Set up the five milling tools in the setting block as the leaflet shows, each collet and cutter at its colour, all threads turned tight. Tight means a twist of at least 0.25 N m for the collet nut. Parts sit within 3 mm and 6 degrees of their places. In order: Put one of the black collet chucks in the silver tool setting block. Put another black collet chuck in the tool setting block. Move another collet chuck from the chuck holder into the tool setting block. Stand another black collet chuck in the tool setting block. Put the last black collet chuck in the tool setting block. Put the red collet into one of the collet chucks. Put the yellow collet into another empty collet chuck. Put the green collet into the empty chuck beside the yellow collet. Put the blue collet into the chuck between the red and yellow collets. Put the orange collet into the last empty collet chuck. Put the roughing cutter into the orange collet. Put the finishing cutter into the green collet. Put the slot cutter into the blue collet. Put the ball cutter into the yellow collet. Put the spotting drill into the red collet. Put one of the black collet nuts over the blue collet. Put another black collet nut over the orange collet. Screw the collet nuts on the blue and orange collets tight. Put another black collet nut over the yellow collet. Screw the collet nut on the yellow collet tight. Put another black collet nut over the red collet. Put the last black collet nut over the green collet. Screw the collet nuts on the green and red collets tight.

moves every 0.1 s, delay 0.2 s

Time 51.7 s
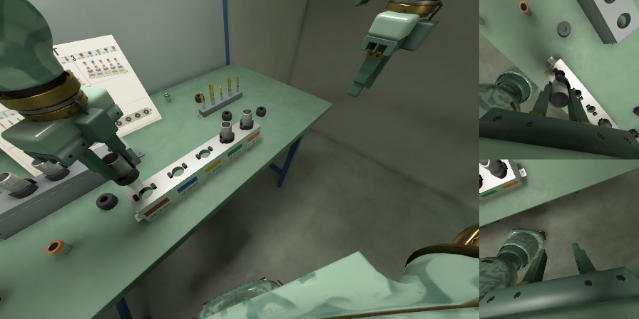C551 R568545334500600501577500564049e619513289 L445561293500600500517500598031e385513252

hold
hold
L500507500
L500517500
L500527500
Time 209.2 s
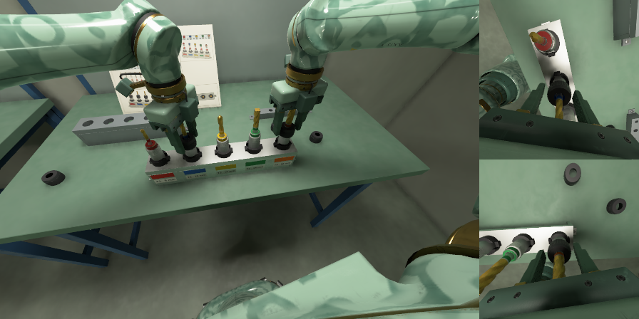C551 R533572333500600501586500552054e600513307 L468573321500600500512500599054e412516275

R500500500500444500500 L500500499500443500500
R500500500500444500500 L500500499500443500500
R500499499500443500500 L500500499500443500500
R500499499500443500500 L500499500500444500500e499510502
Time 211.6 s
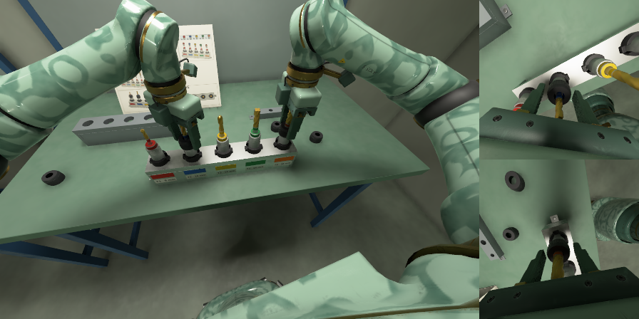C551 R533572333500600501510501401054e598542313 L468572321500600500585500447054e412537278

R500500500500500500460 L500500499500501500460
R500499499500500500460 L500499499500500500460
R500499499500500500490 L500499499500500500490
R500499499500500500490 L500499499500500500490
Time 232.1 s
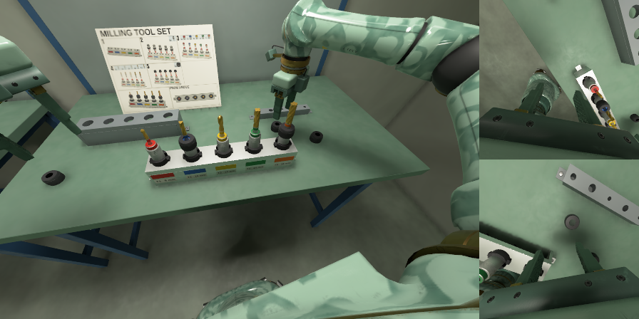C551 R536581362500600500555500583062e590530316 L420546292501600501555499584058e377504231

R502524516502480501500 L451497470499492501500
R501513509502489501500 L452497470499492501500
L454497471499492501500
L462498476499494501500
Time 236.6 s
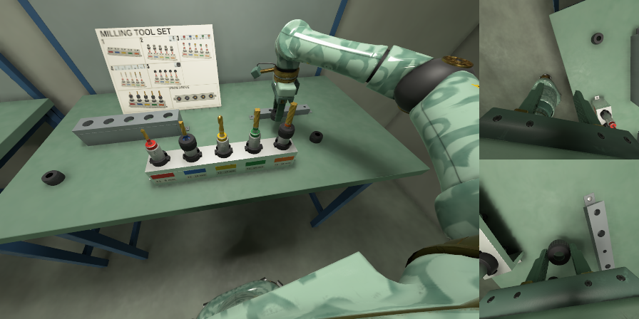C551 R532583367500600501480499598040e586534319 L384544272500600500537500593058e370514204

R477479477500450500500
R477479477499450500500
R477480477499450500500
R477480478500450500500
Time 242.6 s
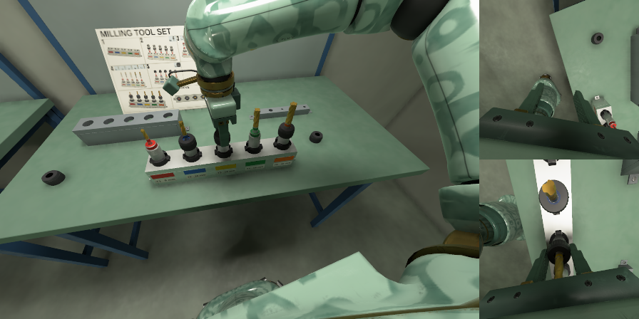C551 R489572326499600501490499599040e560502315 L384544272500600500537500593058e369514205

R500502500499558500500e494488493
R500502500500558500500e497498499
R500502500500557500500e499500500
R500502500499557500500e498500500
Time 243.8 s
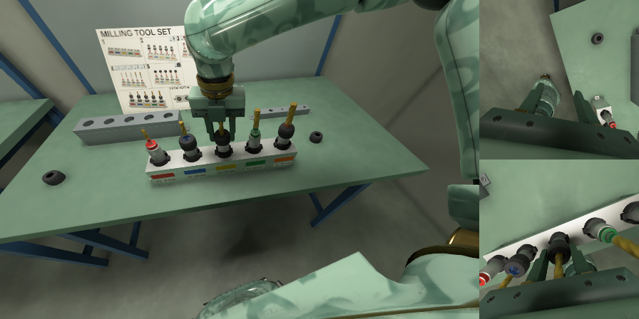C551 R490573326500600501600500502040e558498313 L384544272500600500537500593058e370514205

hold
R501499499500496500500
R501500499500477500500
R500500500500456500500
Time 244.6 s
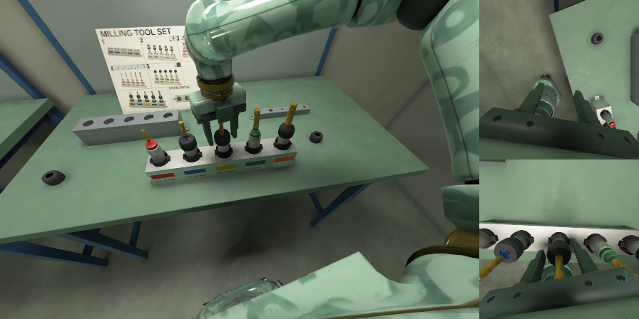C551 R489573325500600501580500561054e560506317 L384544272500600500537500593058e370514204

R500500500500444500500
R500500500500444500500
R501500499500444500500
R500500499500444500500
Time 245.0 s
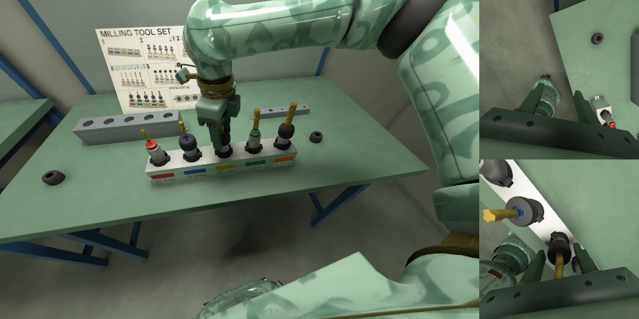C551 R489573326500600501508499600054e562516320 L384544272500600500537500593058e370514204

R500499500500444500500
R500499500500443500500
R501500499500443500500
R500500499500444500500
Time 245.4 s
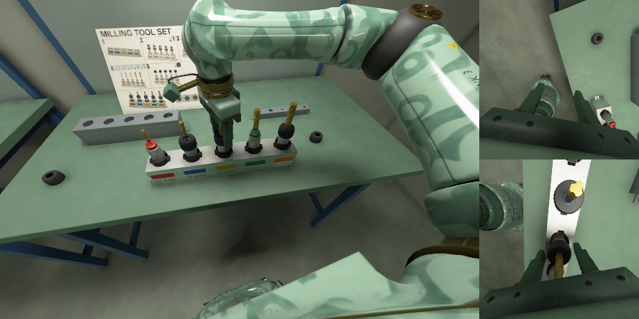C551 R490573326500600500432500573054e562524322 L384544272500600500537500593058e370514204

R500500499500444500500
R500500499500444500500
R500500499500443501500
R500499500500443501500
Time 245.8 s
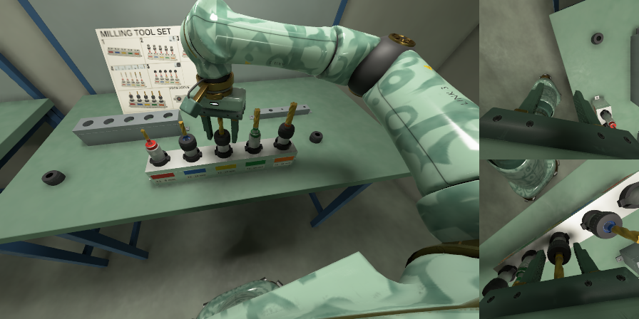C551 R490573326500600500400500498054e560533323 L384544272500600500537500593058e370514204

R500499500500444500500
R500500500500444500500e496512500
R500500499500444500500e498507500
R501499499500444500500e499503500
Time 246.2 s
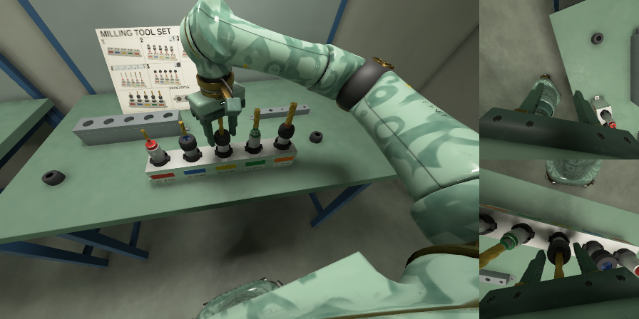C551 R489573326500600500434500425054e559540323 L384544272500600500537500593058e370514204

R501499499500444501500e500501500
R500499499500447501500e500502500
R500500500500466500500
hold
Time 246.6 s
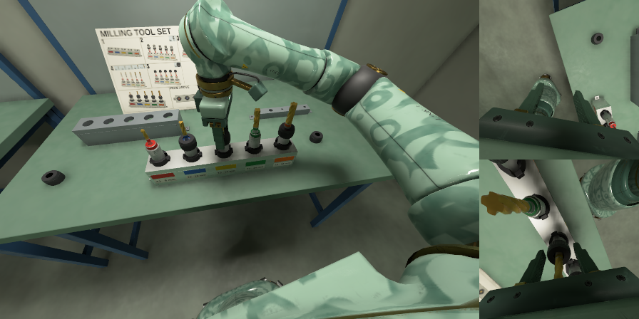C551 R490573325500600500511500401054e559541323 L384544272500600500537500593058e370514204

hold
hold
hold
hold
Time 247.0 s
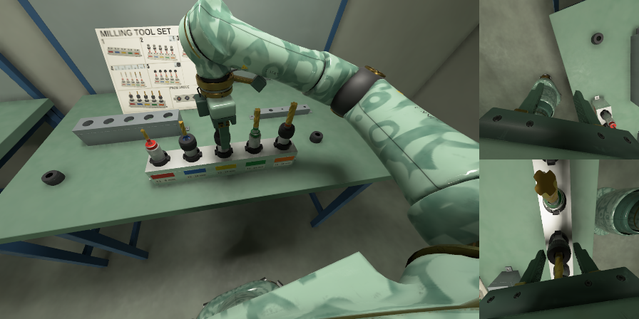C551 R489573325500600500530500405054e558541323 L384544272500600500537500593058e370514204

R501499500
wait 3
R500500500500500500460
R500500500500500500460
R500500499500500500460
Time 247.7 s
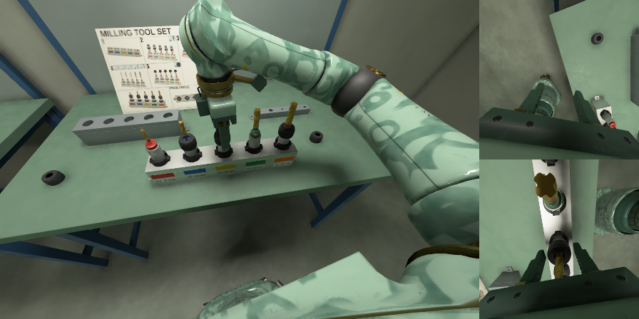C551 R490573326500600500530500405054e558541323 L384544272500600500537500593058e370514204

R500500499500500500490
R500499499500500500490
R500499499500500500490
R500500499500512500500
R500500499500534500500
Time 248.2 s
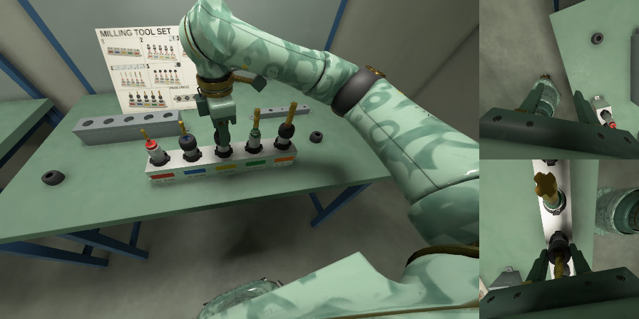C551 R490573326500600501530501405040e558541323 L384544272500600500537500593058e370514204

R501500500500551500500
R501500500500556500500
R501500500500557499500
R501500500500557499500
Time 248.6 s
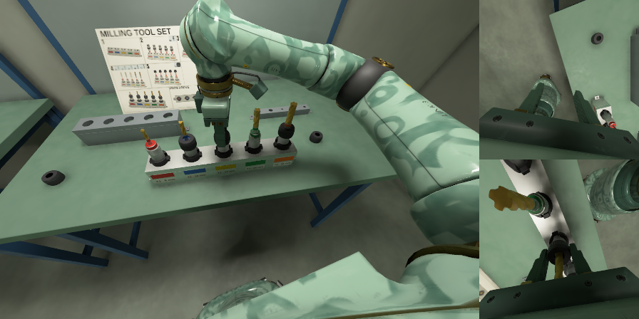C551 R490573326500600500477500403040e560534323 L384544272500600500537500593058e370514205

R501500500500556499500
R501500500500556499500
R501500500500557499500
R501500500500557499500
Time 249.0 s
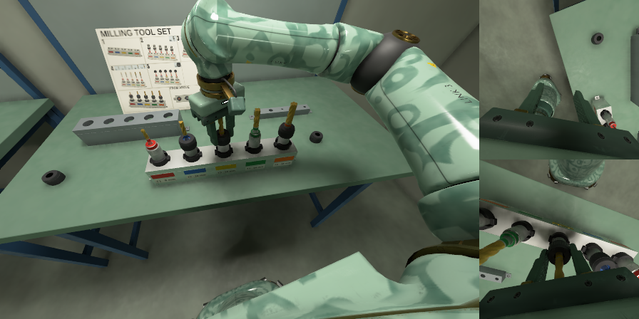C551 R490573326499600500413500451040e562525322 L384544272500600500537500593058e370514205

R501500500500556499500
R501500500500556499500
R501500500500557499500
R501500500500557499500
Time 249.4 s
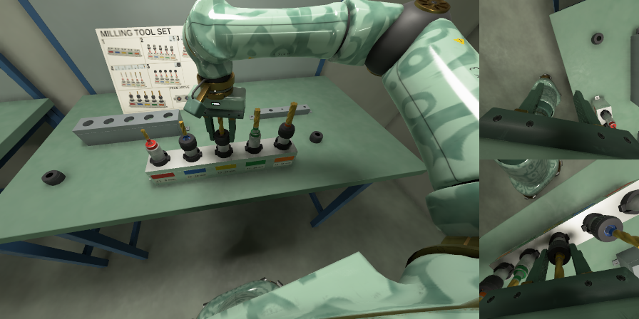C551 R490573326499600501405499532040e562516320 L384544272500600500537500593058e370514205

R501500500500556499500
R501500500500556499500
R501500500500556499500
R501500500499557499500
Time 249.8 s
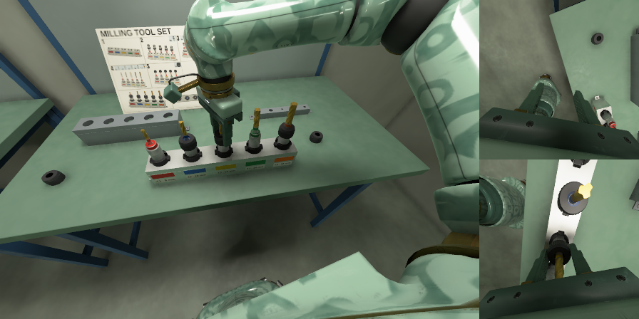C551 R489573326499600501460499592040e561507317 L384544272500600500537500593058e370514205

R501500500499557499500
R501500500500556499500
R501500499500556499500e494484491
R501500499500557500500e498495497
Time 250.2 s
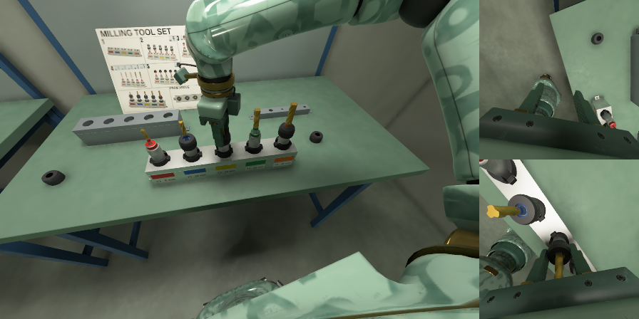C551 R489573326500600501542500591040e558499313 L384544272500600500537500593058e370514205

R501500499500557500500e500500500
R501500499499556500500e500500500
R501499499500544500500e499498499
R501499499500522500500
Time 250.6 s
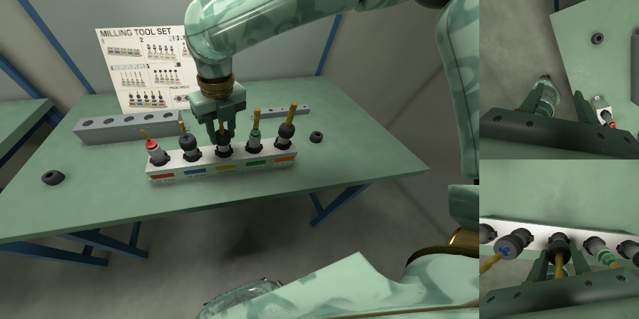C551 R490573326500600501595500530040e558497312 L384544272500600500537500593058e370514204

hold
hold
R501499499500500500514
hold
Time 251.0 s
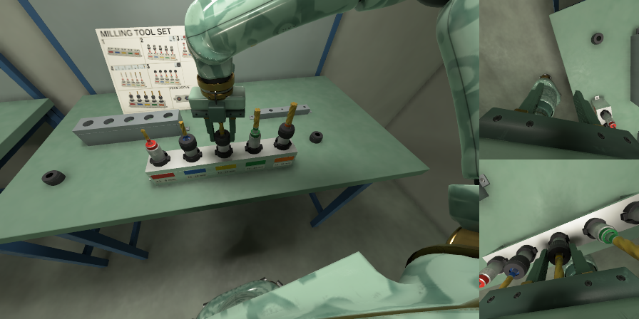C551 R490573326500600501600500501040e557497312 L384544272500600500537500593058e370514204

R500499500
hold
R500500499500496500500
R500500499500476500500
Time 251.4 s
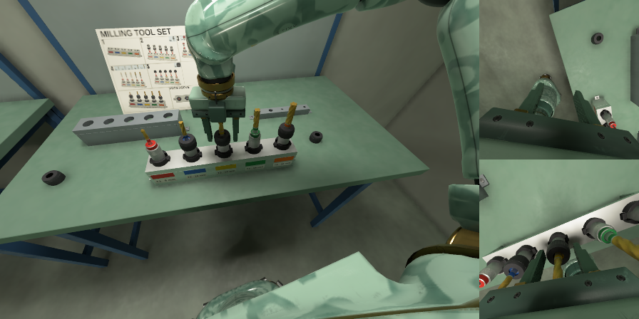C551 R490573326500600501600500501054e557497312 L384544272500600500537500593058e370514204

R500500499500455500500
R500500500500445500500
R501500500500444500500
R500499499500444500500
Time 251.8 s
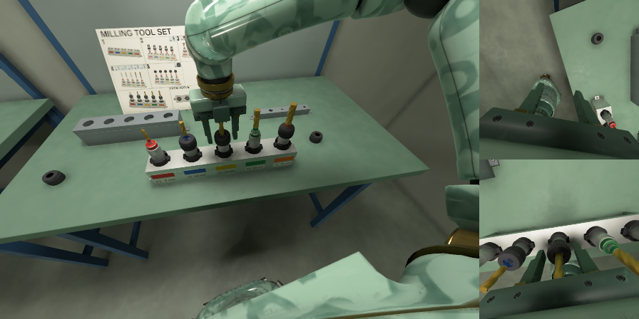C551 R490573326500600501590500543054e560503315 L384544272500600500537500593058e370514204

R500499500500444500500
R500500500500444500500
R501500500500444500500
R501500499500443500500
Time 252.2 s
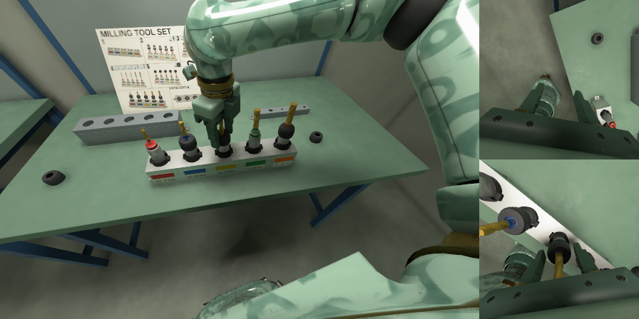C551 R490573326500600501529499596054e562513319 L384544272500600500537500593058e370514205

R500500499500443500500
R500500499500444500500
R500500499500444500500
R500500499500444500500
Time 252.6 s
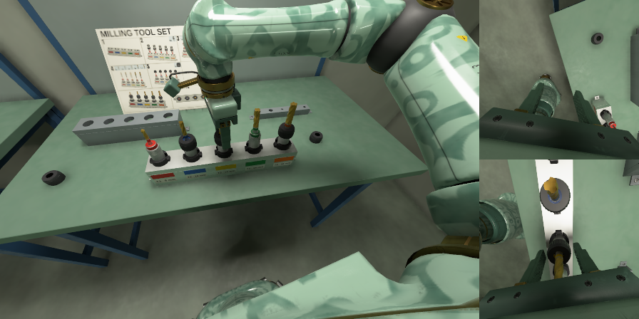C551 R490573326500600500448499585054e562522322 L384544272500600500537500593058e370514204

R500500500500443500500
R500500500500443500500
R500500499500444500500
R500500499500444500500
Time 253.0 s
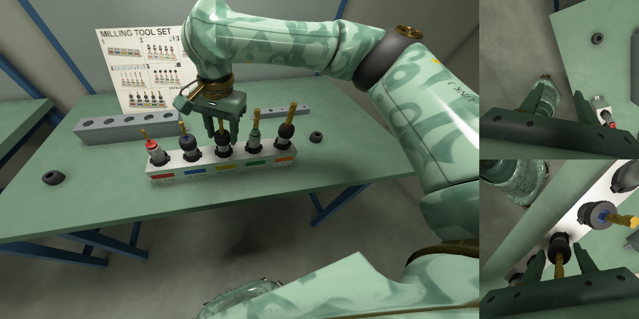C551 R490573326500600500402500519054e561530323 L384544272500600500537500593058e370514204

R500500499500444501500
R501500499500444501500
R501500500500444500500
R500499500500444500500e497507500
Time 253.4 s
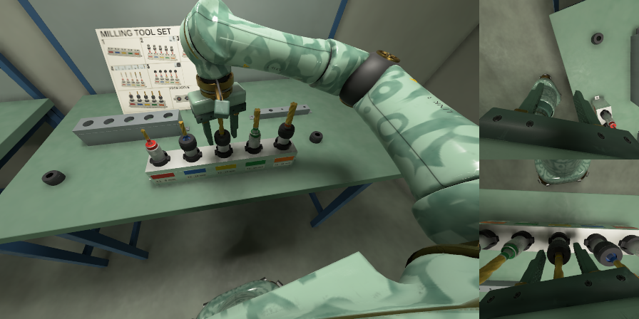C551 R490573326500600500420500440054e560539323 L384544272500600500537500593058e370514204

R500499499500443500500e499501500
R501500499500443500500e500500500
R500500499500447500500
R500500500500467500500e499504500
